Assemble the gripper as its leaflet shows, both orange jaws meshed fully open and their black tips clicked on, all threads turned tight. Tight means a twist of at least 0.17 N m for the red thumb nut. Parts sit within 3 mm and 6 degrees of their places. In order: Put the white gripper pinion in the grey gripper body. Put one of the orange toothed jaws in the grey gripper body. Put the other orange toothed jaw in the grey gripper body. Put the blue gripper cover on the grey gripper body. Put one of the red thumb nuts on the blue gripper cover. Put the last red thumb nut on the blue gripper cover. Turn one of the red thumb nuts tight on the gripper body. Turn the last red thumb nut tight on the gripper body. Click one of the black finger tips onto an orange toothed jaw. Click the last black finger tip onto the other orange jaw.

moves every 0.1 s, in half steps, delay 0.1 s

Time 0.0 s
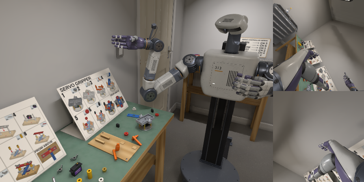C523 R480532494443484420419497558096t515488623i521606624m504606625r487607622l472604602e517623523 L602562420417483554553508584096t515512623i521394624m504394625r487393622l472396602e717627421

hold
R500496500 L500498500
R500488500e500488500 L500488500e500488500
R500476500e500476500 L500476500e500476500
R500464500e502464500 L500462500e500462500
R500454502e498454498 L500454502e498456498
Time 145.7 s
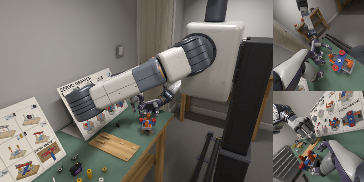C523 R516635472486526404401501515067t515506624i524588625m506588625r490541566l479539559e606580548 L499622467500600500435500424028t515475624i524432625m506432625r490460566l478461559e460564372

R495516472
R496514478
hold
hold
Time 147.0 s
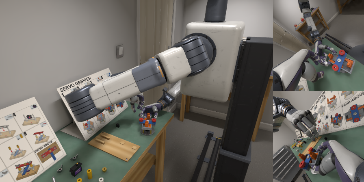C523 R515638466485526405401501516046t515516624i523578625m506578625r490540564l479539558e605585545 L499622467500600500435500424028t515475624i524432625m506432625r490460566l478461559e460564372

Rt502530492r500500497l501501498
Rt501524495i499486498m500488498l501501498
Rt501518497i499490499m500491499r500501497l500500498
Rt500513498i499492499m500494499l500500498
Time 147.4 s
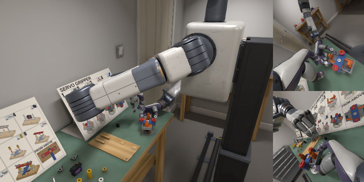C523 R515638466485526405401501516046t515517624i524578625m506577625r490540561l479540555e605585545 L499622467500600500435500424028t515475624i524432625m506432625r490460566l478461559e460564372

Rt500509499i499494499m500495499r500501497l500500498
Rt500507499i499495499m500496499l500501498
Rt500506499m500497499r500501498
Rt500509499i500494500m500496499
Rt501514498i500493499m500494498r500502499
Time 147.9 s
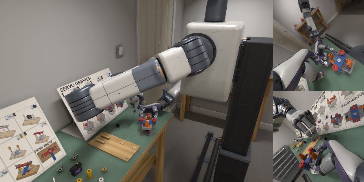C523 R515638466485526405401501516048t515515624i523578625m506578625r490541557l478541552e605585545 L499622467500600500435500424028t515475624i524432625m506432625r490460566l478461559e460564372

Rt501518497i499491499m500492498
hold
R500500502t501517498l500501499
R494500511t501516498
R487500520m501493499
R483500529t501515498i500492499m501494499
R483500531t501514498
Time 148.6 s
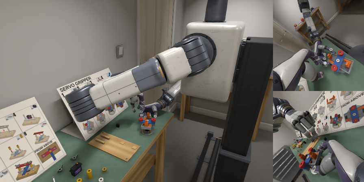C523 R514638468485526405401501516047t515515624i523577625m506577625r490543556l478542551e604585545 L499622467500600500435500424028t515475624i524432625m506432625r490460566l478461559e460564372

R485500531i500493499 L500510500
R485500529t500513498 L500520500
R486498525m500495499 L500528500e501504504
R486498523t500512499 L500526500e501504504
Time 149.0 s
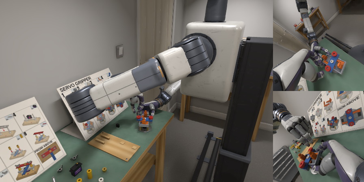C523 R511638474485526405401501516047t515515624i524577625m506577625r490543556l478542551e602583547 L499624467500600500435500424028t515475624i524432625m506432625r490460566l478461559e461564372

L500522500
R497500507 L500518500
L500512500
hold
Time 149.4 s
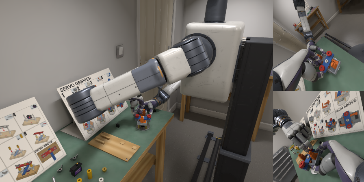C523 R509638477485526405401501516047t515515625i524577625m506577625r490543556l478542551e600582548 L499628467500600500435500424028t515475624i524432625m506432625r490460566l478461559e461566373

hold
hold
L500510500
L500520498t500495500i500505500m500505500
L500518498t500490500
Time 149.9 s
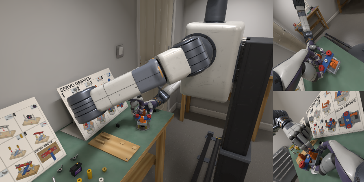C523 R509638477485526405401501516047t515515625i524577625m506577625r490543556l478542551e601582548 L499629467500600500435500424028t515475624i524432625m506432625r490460566l478461559e461566373

L500508500t500496500i500505500m500505500
Lt500501500i500505500m500505500
Lt500499500i500501500m500503500
Lt501488497i499503499m500503498r500500499l501499499
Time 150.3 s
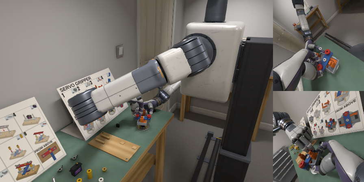C523 R509638477485526405401501516047t515515625i524577625m506577625r490543556l478542551e601582548 L499632467500600500435500424019t515471625i524438626m506437626r490460566l478461559e462567373

Lt502477493i499507497m500507496r500500497l501500497
Lt503472489i498511496m500510495l501500497
L500500500500506500500t503474490r500500497l501500497
L500500500500538500500i498512496m499511495r500500497l501500497
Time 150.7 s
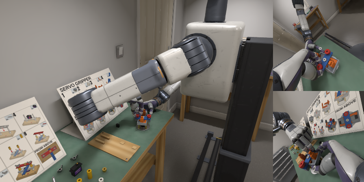C523 R509638477485526405401501516047t515515625i524577625m506577625r490543556l478542551e601582548 L499632467500600500435500424016t515468624i524438625m506438625r490460564l479461557e462567373

L500500502498574500500
L500500502500600500500t502475491r500500497l500500498
L500500502500608500500
L502500502500612500500r500499497l500499498
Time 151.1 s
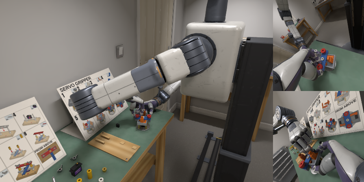C523 R509638477485526405401501516047t515515625i524577625m506577625r490543556l478542551e601582548 L499632467500600500410500456015t516468624i524438625m505438625r490460560l479461554e461567382

L502500502498612500500e510488608
Rt501513498i499494499 L502500502498612500500
L502500502498614500500t501475490r500499499l500499499
L502500500498612500500e522480594
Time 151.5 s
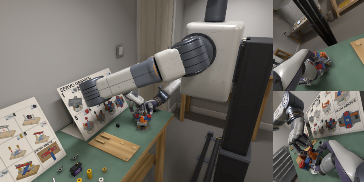C523 R509638477485526405401501516047t515515625i524577625m506577625r490543556l478542551e601582548 L499632467500600500405500530015t516468624i524438625m505438625r490459558l479460552e463565401

L502500500498610500500
L500498500498582500500m501509496r499499499l500499499
L500500500498544500500
Rt501514498m500495499 L500500498500514502500
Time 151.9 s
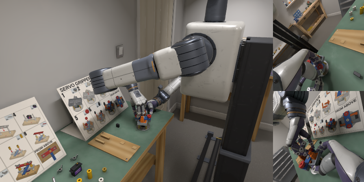C523 R509638477485526405401501516047t515515624i524577625m506577625r490543556l478542551e601582548 L499632467501600500446500584014t516468624i524437625m505440624r490459557l479459551e467562417

hold
hold
hold
L500500500500498500500t499479492i498512496m499507497r500499499
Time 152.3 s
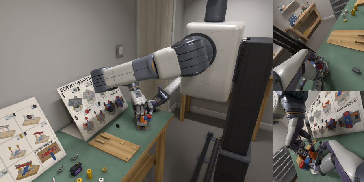C523 R509638477485526405401501516047t516515624i524577625m506577625r490543556l478542551e600582548 L499632467500600500451500587015t516468624i524437625m507439625r490458556l478458551e467562418

L500498500500496500500t500491498i499505499m500503499
L500498498500492500500t500501500i500499500m500499500r500501500
L500496498500490500500t500503500i500497500m501497500r500501501
L500492498500480500500t500504500i500495500m500495500
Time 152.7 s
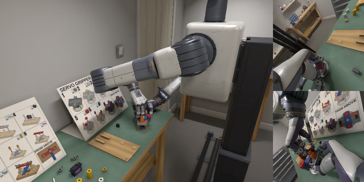C523 R509638477485526405401501516047t516515624i524577625m506577625r490543556l478542551e601582548 L499632467500600500449500586017t516469625i524437626m506439625r490458556l478458551e467562417

L500488498500466500500t500504500i500495500m500494500r500501502l500501503e488496478
L500490498500450500500t500503500i500498500r500501506e484498464
L500494500500438500500t499502500r500500504l501502506
L500498500500434500500t499500500r500500503l500501503
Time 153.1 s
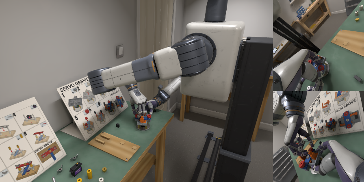C523 R509638477485526405401501516047t516515624i524577625m506577625r490543556l478542551e601582548 L499630467500600500432500573027t516474625i524432626m507432625r490460559l478459553e465562413

L500500500500436500500r500500502l500500503
L500500500502458500500r500500502l500500502
Lr500500502
L500500500r500500502
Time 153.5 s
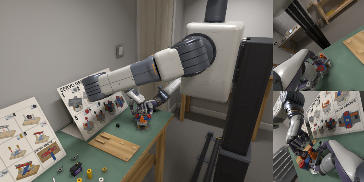C523 R509638477485526405401501516047t516515624i524577625m506577625r490543556l478542551e601582548 L499630467500600500408500540028t515474625i524432626m507432625r490459563l478460557e463564404

Lr500500502l501500501
Lr500500502
L500506500500492498500l500500501
L500514500500476498500l500501501
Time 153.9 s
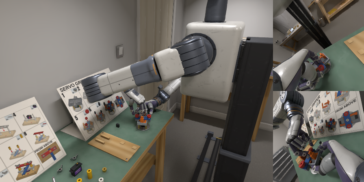C523 R509638477485526405401501516047t515515624i524577625m506577625r490543556l478542551e601582548 L499630467500600500408499539028t515474625i524432626m507432625r490459565l479460559e463564403

L500516502500472500500t500494500i500506500m500510501
L500508500500482500500
Lt500494500i500506500m500505500
Lt500498499i500502499m500502499
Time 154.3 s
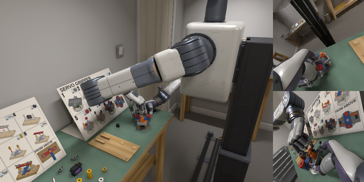C523 R509638477485526405401501516047t515515624i524577625m506577625r490543556l478542551e601582548 L499632467500600500403500526019t515471625i524437626m507438626r490460566l479461560e463566400

Rm500493498 Lt501488496i499505498m499506497r500500499l500500499
Ri499493499 Lt502478492i498510496m499511495r500500497l501500497
Lt503471488i498513495m499514493
Lt504473489r500500497l501499497
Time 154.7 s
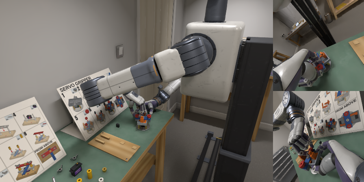C523 R509638477485526405401501516047t515515624i524577625m506577625r490543556l478542551e601582548 L499632467500600500403500525015t514469624i524438625m506439625r490460564l479461558e463566400

Rt501514498 L502500500500520500500t503477491i498511496m500512494r500500497l501499497e501490520
L502500502500556502500t503482494i498509497m500510496
L502500502500584502500r500500497l500500498
R500500502 L502500502498596500500t500482494m499509496l500500498
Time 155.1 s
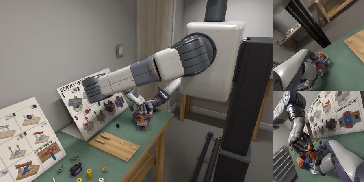C523 R509638476485526405401501516047t515515624i524577625m506577625r490543556l478542551e600582548 L499632467500600500412500547014t517469624i525439625m506440625r490460561l479460555e463565404

L500500500498578500500t498478492i497510497m499509496r500499497l500500498e516482560
L498498498498548500500t497476491i497512496m500509496l500499498
L498500498500522500500t496478492i498511496m500508496r500499498
L500500498500510500500t495477491i498513496m500509496
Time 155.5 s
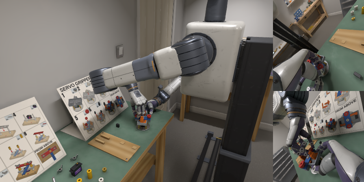C523 R509638477485526405401501516047t516515624i524577625m506577625r490543556l478542551e600582548 L499632467500600500441500581014t519468624i523438625m506441625r490459558l479460552e466562416

L500500498500508500500t496474490i498514495m500511495r499499499l500499499
L500500500500508500500
L500500500500508500500t495474489r500499499
L500500498500508500500m500510495r500499499
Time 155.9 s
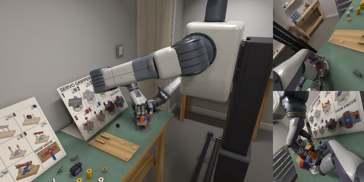C523 R509638477485526405401501516047t516515624i524577625m506577625r490543556l478542551e601582548 L499632467500600500446500584013t519468624i524439625m506442625r490458557l478458551e467562417

Rt500515498 L500500498500508500500
L500500498500508500500t494474489
L500500500500508500500
hold
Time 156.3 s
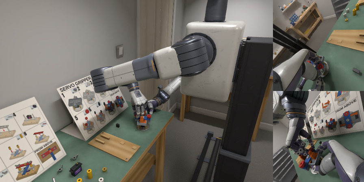C523 R509638477485526405401501516047t516515624i524577625m506577625r490543556l478542551e601582548 L499632467500600500450500587013t519468624i524439625m506441625r490457556l478458551e467562417

Lt493474489
hold
hold
Rt499514498i500493500m500494499 L500500498500498500500t496487496i499507498m500505498
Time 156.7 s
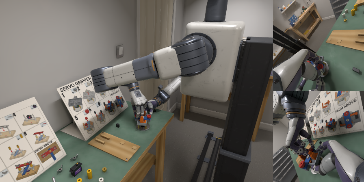C523 R509638477485526405401501516047t516515624i524577625m506577625r490543556l478542551e601582548 L499632467500600500451500587013t518468624i524439625m506441625r490457556l478458551e467561418

L500498498500494500500t501500500i500501500m500501500
L500498498500494500500t501502500i500498500m500498500
L500496500500492500500t500503500i500496500m500496500
Rt500511498i499494499m500494498 L498492500500480500500t498504500i500494500m500492500r500501502l500501501
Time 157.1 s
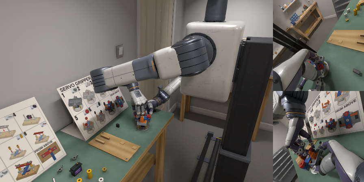C523 R509638477485526405401501516047t515515624i525578626m506577625r490543556l478542551e601582548 L499632467500600500448500585018t520471624i524437625m506440625r490457556l478458551e467562417

Rt500510499m500495499 L498488500500464500500t497504500i499495500m500492500r500503503l501503503
Ri499495499 L500490498500450500500t497502500i499498500r500502506l500502505
Rt500512499m500495499 L500496498500440500500m500499500r500501504e485506456
Rt500513498i499494499 L500500500500434500500r500500503l500500502
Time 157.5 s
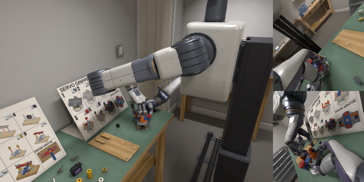C523 R509638477485526405401501516047t515515624i524577625m506577625r490543556l478542551e601582548 L499630467500600500428500569028t516475624i524432625m506431625r490460561l478461555e465562413

Rt500514498i500493499m500494498 L500500500500436500500t499500500r500500502l501500502
L502500500500458500500r500500502
Lr500500502
L500500500r500500502l500500502
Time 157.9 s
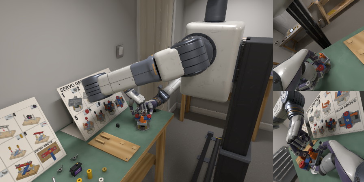C523 R509638477485526405401501516047t515515624i524577625m506577625r490543556l478542551e601582548 L499630467500600499408500540027t515475624i523432625m506432625r490460563l479461557e463564404

Lr500500502
Lr500500502l500500502
L500504500500490500500
L500510500500476500500
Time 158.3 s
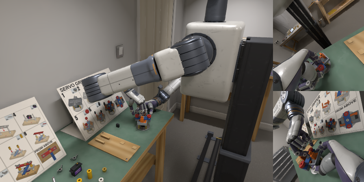C523 R509638477485526405401501516047t515515624i525577625m506577625r490543556l478542551e601582548 L499630467500600500408500539027t515475624i523432625m506432625r490460566l478461559e463564404

L500512500502472500500t500490500i500504500m501504500
L500508500502482500500
Lt500495500i500505500m500505500
Lt500502500i500505500m500502500
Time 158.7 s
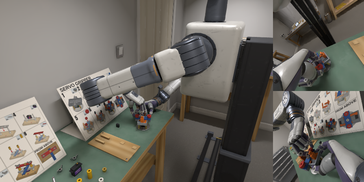C523 R509638477485526405401501516047t515515624i525577625m506577625r490543556l478542551e601582548 L499632467500600500403500525019t515469625i523436625m507435625r490460566l479461560e463566400

Li500505500m499500500
Lt500492498i500501499m500502499
Lt502481494i499505498m500507497r500500497l500500498
Rt501514498i499493499 Lt502480494m500508497l501500497
L502500500500520500500t501485495m500507497r500500497
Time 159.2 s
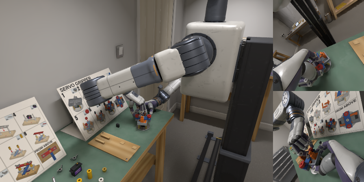C523 R509638477485526405401501516047t515515624i525577625m506577625r490543556l478542551e601582548 L499632467500600500403500525017t515469624i524438625m506437625r490460565l478461559e463566400

L502500500500556500500t501483495i499507498m499508497r500500497l501499497e507484552
L502500502498584500500t501480493i499509497m499509496r500500497
Rt501515498m500494499 L502500502498596500500t500477491i498510496m499510496r500500497l500500498
L502500502498580500500t498475490i498512496m500510496r500500497l500500498
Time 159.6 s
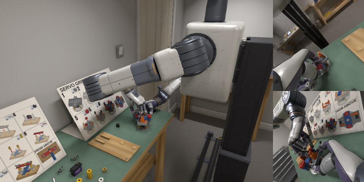C523 R509638477485526405401501516047t515515624i524577625m506577625r490543556l478542551e601582548 L499632467500600500415500553015t519468624i524438625m506438624r490460561l479460555e464564408

L500498500500550500500t497473489i498514495m500510496l500500498
L500498498500522500500t495473489r500499497l500499498
L499500496500512500500t494473489l500499498
L500500498498510500500t493474489
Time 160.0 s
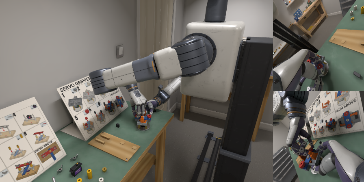C523 R509638477485526405401501516047t515515624i524577625m506577625r490543556l478542551e601582548 L499632467500600500441500581013t521466624i524438625m505439624r490460558l479460553e466562415

Rt501514498m500495499 L502500500498510500500
L502500500500508500500t492474489r499499499l500499499
Rt501513498i499494499 L502500500500508500500
L502500498500510500500
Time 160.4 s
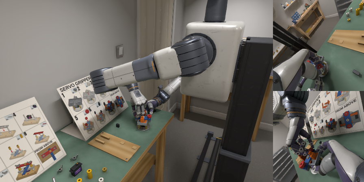C523 R509638477485526405401501516047t515515624i524577625m506577625r490543556l478542551e601582548 L499632467500600500446500584012t521466624i524439625m505439624r490459557l478459551e467562417

L502500500500510500500t491474489i498511496m501510495r500498499
Rt501515498 L502500500500508500500
Rt501516498 Lt489474489
hold
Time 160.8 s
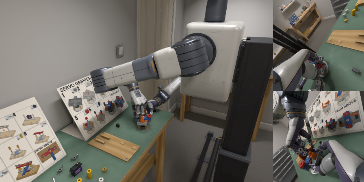C523 R509638477485526405401501516047t515514624i524576625m506576625r490543556l478542551e601582548 L499632467500600500450500587012t521466624i525439625m505439624r490457556l478458551e467562417

Rt501515498
hold
Lt495481493i498508497m500509496
L502500500500498500500t497493498i499502499m500503499
L502500500500496500500t500501500i500499500m500499500
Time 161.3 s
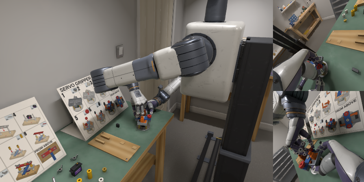C523 R509638477485526405401501516047t515514624i524576625m506576625r490543556l478542551e601582548 L499632467500600500451500587013t519466624i524440625m505438625r490457555l478458551e467562418

L502498500500494500500t500503500i500497500m500497500
L502496500500490500500t499504500i500495500m500495500
L502490500500478500500t497506499i500494500m501494500r500502504l500502504e492494487
L502488500500466500500t495506500i499495501m501497501r500501503l500501503e488494478
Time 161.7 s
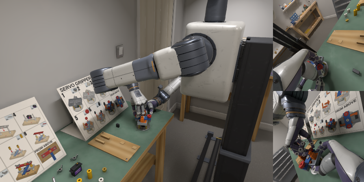C523 R509638477485526405401501516047t515514624i524577625m506576625r490543556l478542551e601582548 L499631467500600500447500585020t520470625i525436625m505435625r490457555l478458551e467562417

L500490500500450500500t495504500i499498501r500502506l501502506e486500466
L500496498500440500500t497501500m500501500l501500503
L500500498500434500500t499499500i500501500l500500503
L500500498500438500500r500500502l500500502
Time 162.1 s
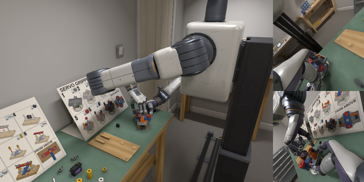C523 R509638477485526405401501516047t515515624i524577625m506577625r490543556l478542551e600582548 L499630467500600500424500565029t515476624i524432626m506432625r490459562l478460556e464562411

L500500500500458498500r500500502
Lr500500502
Rt501516498i499493500m500494499 L500500500502496500500r500500502l501500501
L500500500r500500502
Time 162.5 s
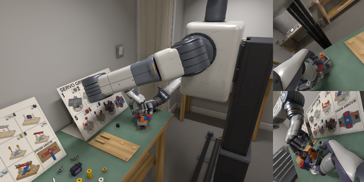C523 R509638477485526405401501516047t515515624i524577625m506577625r490543556l478542551e600582548 L499630467500600499408501539028t515475624i524432626m506432625r490459564l478460558e463564404

Ll500500501
Rt501514498
Rt501512499i499493499m500494499 L500506500500492500500
Rt501511499 L500514500500476500500
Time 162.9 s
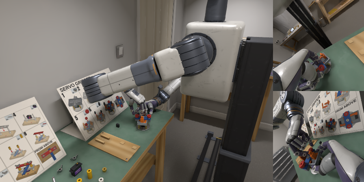C523 R509638477485526405401501516047t515515624i524578626m506577625r490543556l478542551e601582548 L499630467500600500408500539028t515475624i524432626m506432625r490459566l478460559e463564403

Ri499494499m501495499 L500516500500472500500t500490500i500506500m500504500
hold
Rt501511499 Lt500495500i500506500m500504500
L500500500500500500500t500502499i500501499m500505500
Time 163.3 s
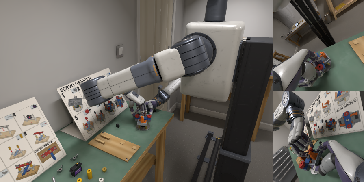C523 R509638477485526405401501516047t515515625i523577625m506577625r490543556l478542551e601582548 L499632467500600500403500526019t515470625i524436626m506435625r490459566l478460559e463566400

Le496494503
Lt500498499i500502499m500502500
Lt501487497i499507499m500503498r500500499l501500499
L500500500t502479494i498511497m500507496r500500497l501500497
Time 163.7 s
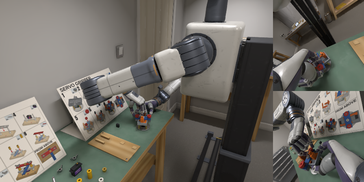C523 R509638477485526405401501516047t515515625i523577625m506577625r490543556l478542551e601582548 L499632467500600500403500526019t515471624i524437625m506439625r490459566l478460559e462565400

L500500500500520500500t502482495i498510497
L502500500500554500500t503480494i498511497m500507497r500500497
L502500502500584500500r500500497l501500498
L502500502498596500500t501479493i498512496m500507497l501500498e519478578
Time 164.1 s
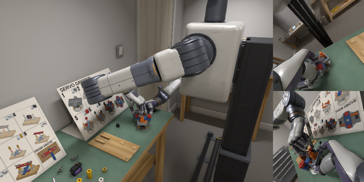C523 R509638477485526405401501516047t515514625i523577625m506577625r490543556l478542551e601582548 L499632467500600500408500540015t516468624i524438625m506440624r490460563l479460557e463565404

L500500500498580500500t498477491i498514495m500507497r500500497l500500498
L498500498498546500500t495474490i497516494m500507497l500500498
L497500496500522500500t492473489r500499497l500500498
L497500496500510500500t491473489l500499498
